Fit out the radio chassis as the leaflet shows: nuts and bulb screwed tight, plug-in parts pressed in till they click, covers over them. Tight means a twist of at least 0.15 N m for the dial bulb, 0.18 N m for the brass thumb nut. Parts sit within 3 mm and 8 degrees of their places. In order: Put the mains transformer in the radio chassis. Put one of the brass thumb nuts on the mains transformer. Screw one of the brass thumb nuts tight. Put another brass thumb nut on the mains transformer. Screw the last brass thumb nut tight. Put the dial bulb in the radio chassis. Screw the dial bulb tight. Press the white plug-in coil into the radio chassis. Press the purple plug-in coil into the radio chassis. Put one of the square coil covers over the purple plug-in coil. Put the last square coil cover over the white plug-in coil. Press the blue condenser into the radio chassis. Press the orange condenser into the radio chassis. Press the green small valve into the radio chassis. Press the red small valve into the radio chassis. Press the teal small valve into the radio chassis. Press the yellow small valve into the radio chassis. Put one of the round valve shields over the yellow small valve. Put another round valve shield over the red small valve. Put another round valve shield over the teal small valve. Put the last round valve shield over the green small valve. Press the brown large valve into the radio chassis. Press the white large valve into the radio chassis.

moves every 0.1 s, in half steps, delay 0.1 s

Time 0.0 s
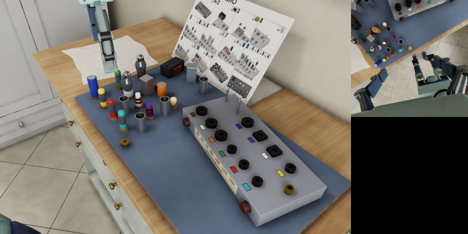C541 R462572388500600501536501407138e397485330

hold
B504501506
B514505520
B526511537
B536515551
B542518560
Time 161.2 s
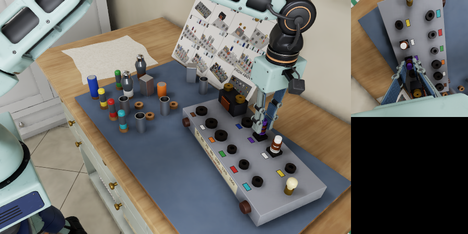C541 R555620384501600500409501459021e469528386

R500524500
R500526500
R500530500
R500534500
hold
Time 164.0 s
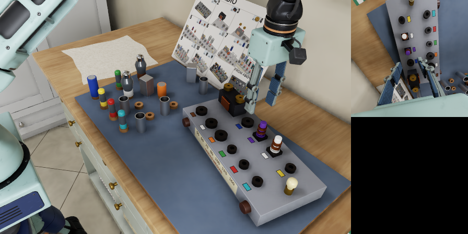C541 R549604396501600501416501446054e462521388

R453512594500468500500
R453512594500466500500
R453512594500468500500
R453514594500468502500
R451512596500466502500
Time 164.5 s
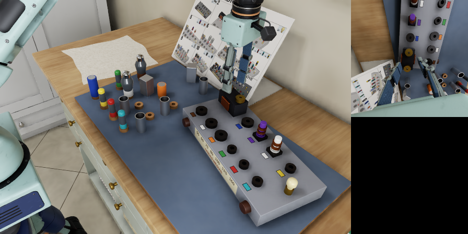C541 R537607420501600501434501425054e453520397

R453512594500468500500
R453512594502468500500
R453514594502468500500
R453514596500468500500e480524533
R453512594500468500500e484530535
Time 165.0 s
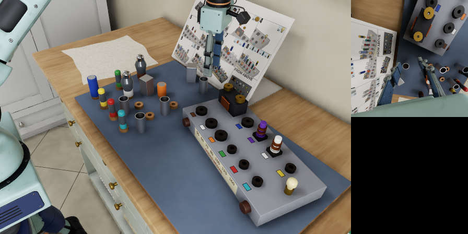C541 R524610445501600501460501408054e448525405

R451514596502466500500
R455516586502470500500
R469524564502478500500
R482530539500486500500
R493520516
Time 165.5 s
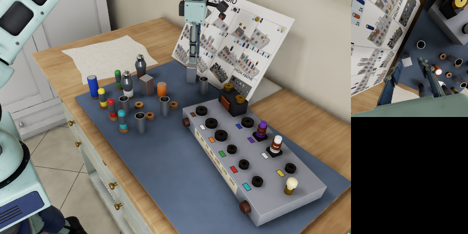C541 R514615467501600500485500401054e446533412

R498506506
R500500500
hold
R500502500
R500512500
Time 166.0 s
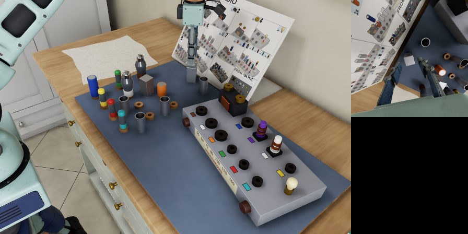C541 R513617468501600501487501401054e446534412

R500524500
R500542500
R500554500
R502544500
R502526498
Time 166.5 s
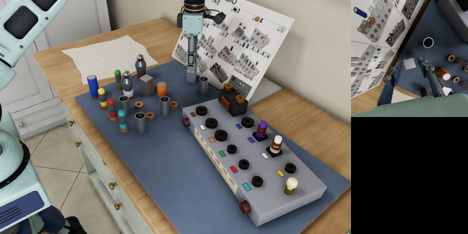C541 R513627468500600500487500401054e447537414

R500510498
hold
hold
R500500502500500500460
R500500500500500500460
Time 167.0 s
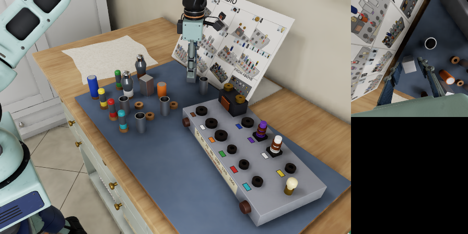C541 R513629468500600501487501401054e447538414

R500500500500500500460
R500500500502500500460
R500500500500500500466
hold
hold
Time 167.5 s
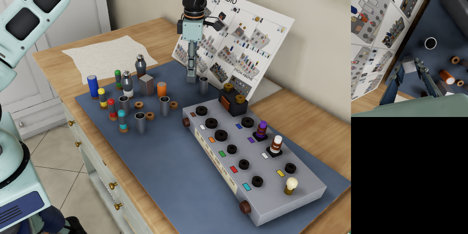C541 R513629468500600501487501401033e447538414

hold
R500480500
R500458498
R502434492502502500500
R507420486500504500500
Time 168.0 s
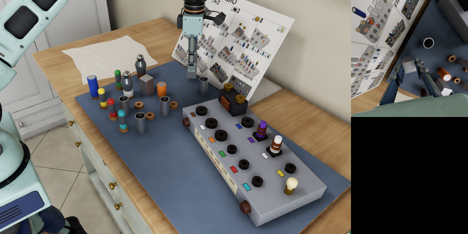C541 R513618467501600502486502401033e446534412

R511418479500508502500
R516424469500512502500
R522436457498514500500e501474482
R527446449498516500500e501476482
R529458443500520500500e505474478
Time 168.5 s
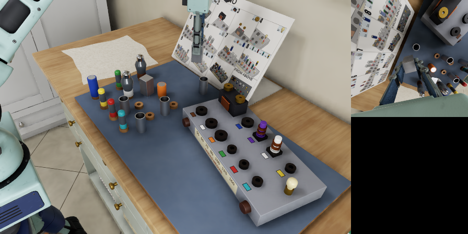C541 R518601458501600501475501403033e446525407

R534466434500524500500
R538476422500526500500
R543486414498530500500
R545494410498532500500
R547496406500532500500
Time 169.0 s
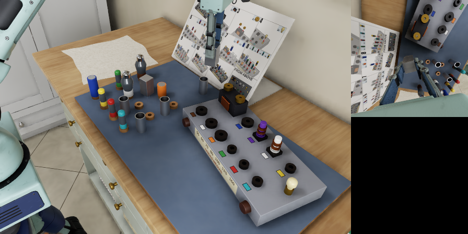C541 R529596436501600501450501413033e449519399

R549498404500532500500
R549498402498534500500
R549500402498534500500
R549500402500534500500e529504478
R549498402500534500500e531508476
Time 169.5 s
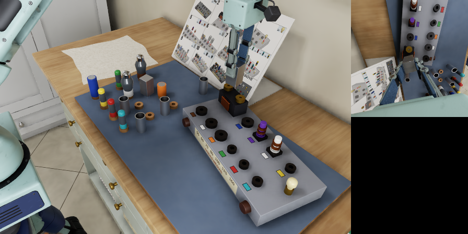C541 R542595410500600501426501433033e456517391

R549498402498534500500e536510472
R547500406498532498500e538512470
R545504410500530498500e538514470
R531514436500522500500
R520524463500514500500
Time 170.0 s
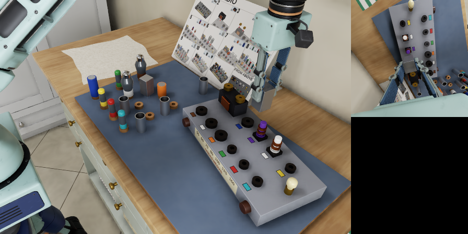C541 R555597385500600501409500458033e466521383

R509520486
hold
hold
hold
R498512500
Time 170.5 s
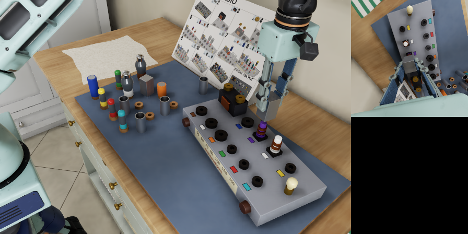C541 R555599384501600500409501459033e467522383

R498526500
R500544500
R500552500
R500550500
R500538502
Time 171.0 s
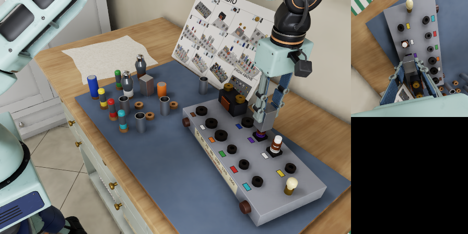C541 R555610384500600500409500459033e468525385

R500522500
R500512500
hold
hold
hold
R500502498498500500500
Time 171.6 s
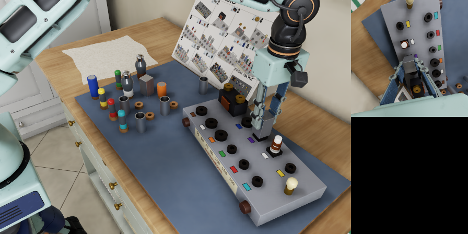C541 R555614384501600500409501459033e469526385

R500504498
R500506500
R500506500
R500508500
R500508500
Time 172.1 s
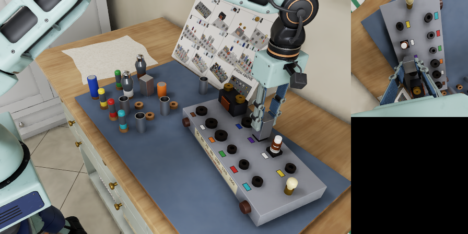C541 R555615384501600500409501459033e469526386

R500516500
R500522502
R500514502500500500500
hold
hold
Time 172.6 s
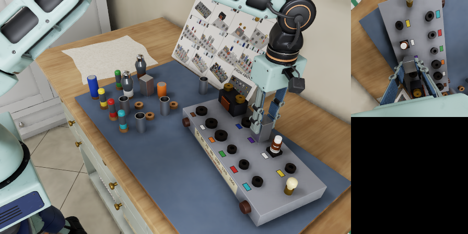C541 R555617384501600500409501459033e469527386

R500504500500500502517
hold
hold
hold
hold
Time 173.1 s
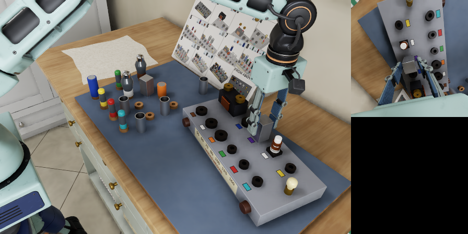C541 R555618384500600500409500459050e469527386

hold
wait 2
R500480500
R500460502500500500493
R496442504500496498500
R487436509500492500500
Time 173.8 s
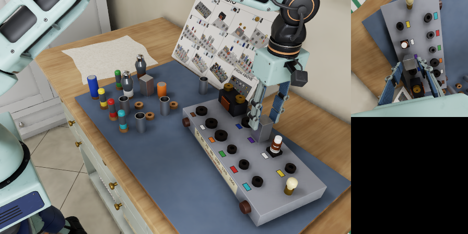C541 R554608384501600500410501457043e468524385

R473454521500482500500
R460482532500472500500
R452500540500466502500
R450504541500464502500e459476518
R450506541500462500500
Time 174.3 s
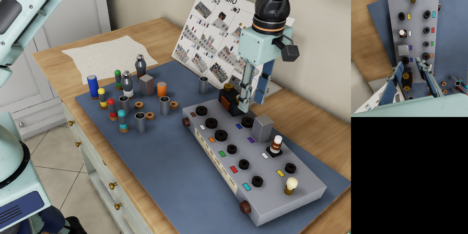C541 R544604393501600501423501436043e458516387

R448506541500462500500
R448506539500464502500
R450506541500464502500
R450506541500464500500
R450506539500464500500
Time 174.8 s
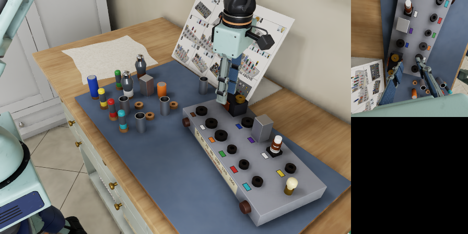C541 R530606404501600501450501413043e447509389

R450506539500464500500
R450508541500464502500
R450506539500464502500
R450506539500464500500
R448506541500464500500
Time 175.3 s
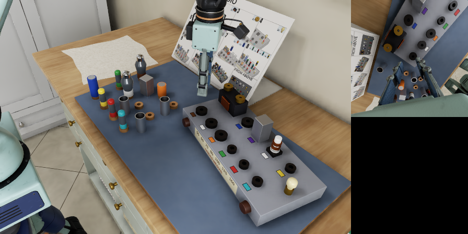C541 R516608415501600501483501402043e439504388

R450506541500464500500
R450506539500464502500
R450506539500464502500e476494505
R450506539500464500500
R448506543500464500500
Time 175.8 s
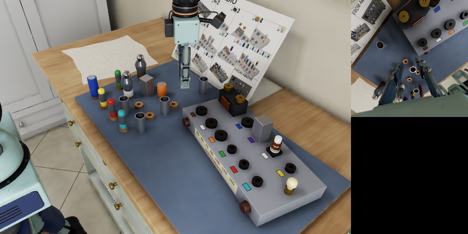C541 R502610426501600501517501402043e432501389

R448508541500464500500
R452508540500464500500
R450506541500462502500
R450506539500464502500
R450506539500466500500
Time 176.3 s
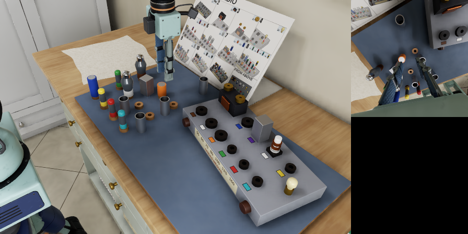C541 R488612438500600500550500414043e427500389

R450506539500464500500
R450508539500464500500
R454510538502468500500
R464520528502476502500
R479526515500484502500
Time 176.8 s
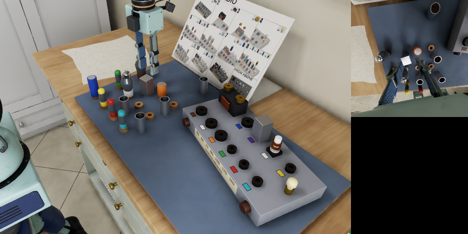C541 R475616448500600501575500434043e424501391

R494520506
hold
hold
hold
R500510500
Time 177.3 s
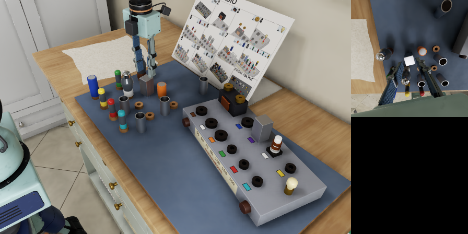C541 R475617448500600501576501435043e425502392

R500524500
R500544500
R500552500
R500544500
R500526500e497510514
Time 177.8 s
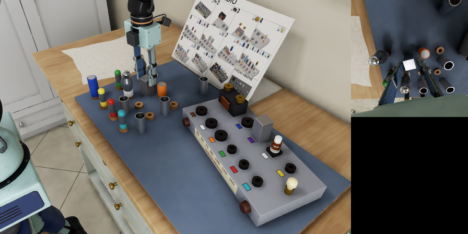C541 R475628448500600501576501435043e427505397

R500512500
hold
hold
R500498500500500498460
R500498500500500498460
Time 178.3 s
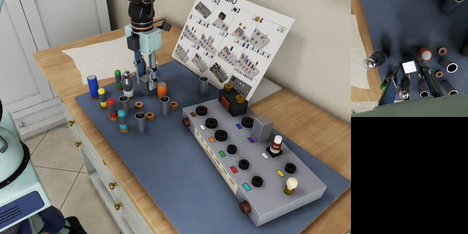C541 R475629448500600501576500435040e426506398

R500500500500500500460
R500500500500500500465
hold
hold
hold
